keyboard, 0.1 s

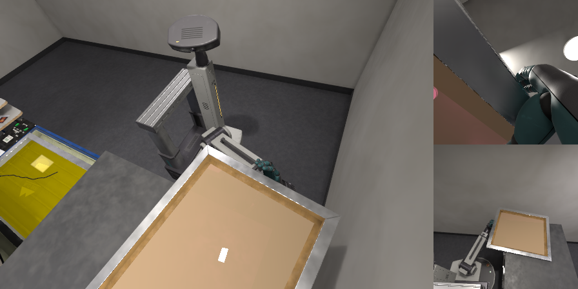R 38 655 287, -75 -48 -45, 23 -84 50, 93, tips 15 -21 116, 21 114 112, 4 116 116, -12 117 112, -28 112 90. Camera 1871, -13 81 58, 99 16 0

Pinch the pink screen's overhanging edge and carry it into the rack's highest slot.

> x1 thumb 0 2 1 ring 0 -1 1
